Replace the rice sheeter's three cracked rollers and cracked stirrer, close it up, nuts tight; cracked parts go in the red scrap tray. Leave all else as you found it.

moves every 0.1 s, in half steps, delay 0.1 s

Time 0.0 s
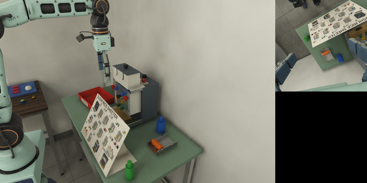C529 R462580432500600500467500594138e390519382

hold
B500502502
B500507506
B501513512
B501520518
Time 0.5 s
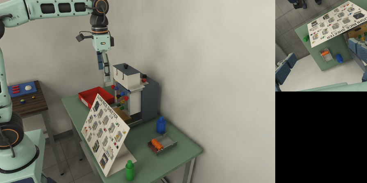C529 R461580435500600500466500594138e390519384

B501526523
B501531528
B502533530
B502534531
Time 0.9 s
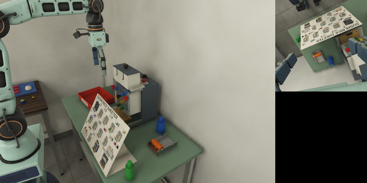C529 R451580455500600500458500591138e385519399

B501534531
B501532530
B501530527
B501526523
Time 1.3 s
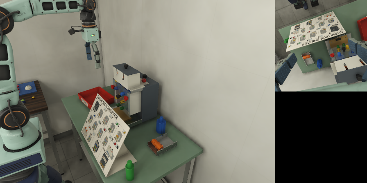C529 R439580476500600500450500586138e378520413

B501520519
B501514513
B500508507
hold
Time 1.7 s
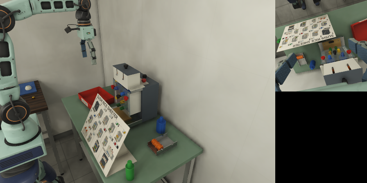C529 R432580485500600500446501584138e374520420

hold
hold
hold
hold
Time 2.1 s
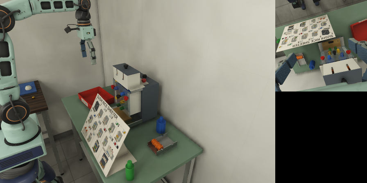C529 R432580484500600500446500584138e374519419

hold
hold
R507506492500498503460
R515514479500494507460
R529524462499486513460
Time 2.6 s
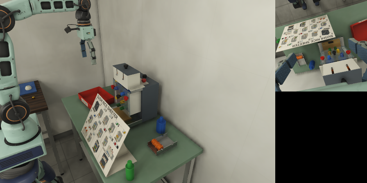C529 R433581484500600500446500584137e374520420

R540534446500480517460
R546540434499476518460
R549544427497474520460
R546544424497470517461
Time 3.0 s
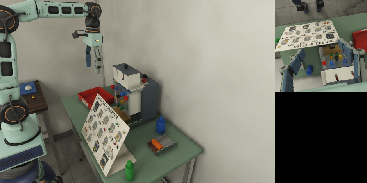C529 R440587473488599499435493576089e379520421

R545544423498468511500
R542542418498466507500
R540542416498466504500
R540544416500466503500
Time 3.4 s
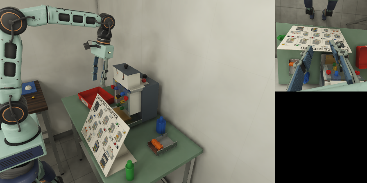C529 R451598454479597493419486556050e387522422

R539544415500468500500
R540546416500468497500
R538550420502468496500
R540554422504468495500
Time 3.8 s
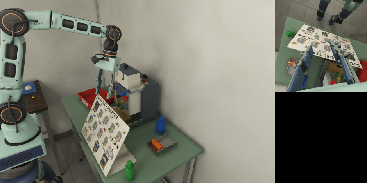C529 R460608436480597489407486535050e391523420

R541556421505466494500
R542560425506466495500
R541564431506468495500
R542570435507468492500
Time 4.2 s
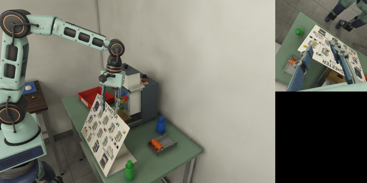C529 R468621419486598489401487511050e396525417

R540576436507466492500
R542580445507464492500
R541584455508464494500
R540590463508464494500
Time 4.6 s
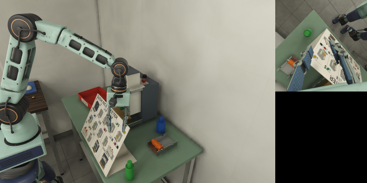C529 R477638406492599492402491484050e406529414

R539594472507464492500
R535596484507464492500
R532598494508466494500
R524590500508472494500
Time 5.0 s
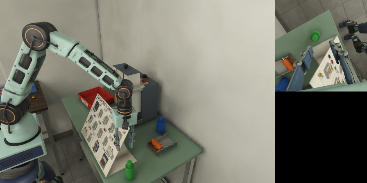C529 R485658401497600497409496458050e419537409

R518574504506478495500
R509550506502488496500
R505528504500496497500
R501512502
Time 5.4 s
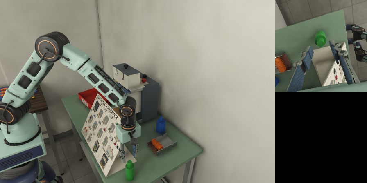C529 R489672401500600500415500447050e426542407

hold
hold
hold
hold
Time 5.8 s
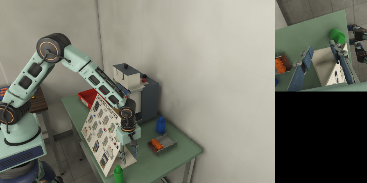C529 R489674401500600500415500447050e426542406

hold
R491494494
R479490485
R462486475
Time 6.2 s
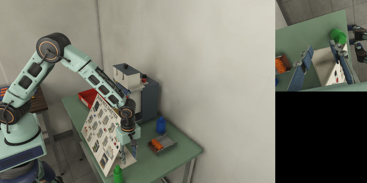C529 R487673400500600500415500447050e424541406

R450484472
R447494474
R456506480
R473514487498498501500
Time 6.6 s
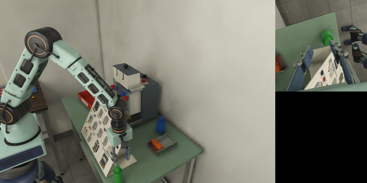C529 R477671395501600500415501447050e418536403

R491514494
hold
hold
R500500500
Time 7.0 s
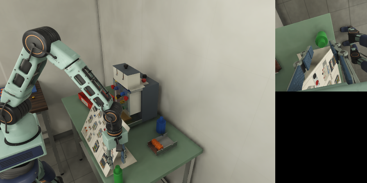C529 R475673394500600500416500446050e418536403

hold
R500502500
R500506500
R499514498
R499528498501500502500
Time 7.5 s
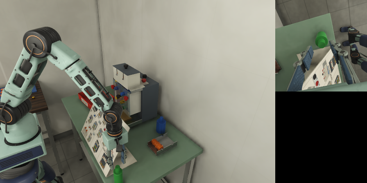C529 R475675394500600499416500446050e419537403

R497536500
R499536498500502500500
R497532500
R499520498e514510505
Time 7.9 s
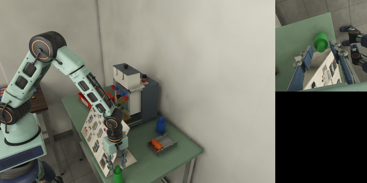C529 R474681393499600500416499446050e423540402

R500510500
hold
hold
R500500500500500500460
R500500500500500500460
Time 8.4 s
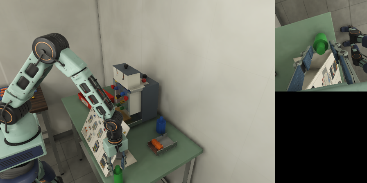C529 R474683393500600500416500446050e425542402

R500500500500500500460
R500500500500500500460
R500500500500500500468
hold
